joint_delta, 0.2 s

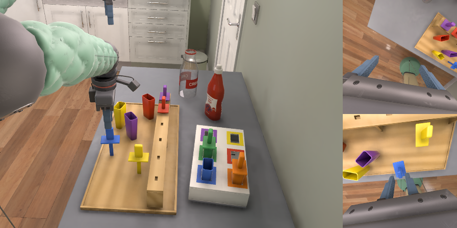R joints 131 28 -121 121 -63 66 86, 603 -23 148, 0 0 -100, -15 -99 0, 29. L joints 131 65 -107 108 112 -104 43, 658 420 332, 0 0 -100, 0 -100 0, 110. Torso joints 582. Camera 576 -798 690, 23 80 -56, 97 -25 4

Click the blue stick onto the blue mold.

R493498495502490492504500 L500499500500500500500500
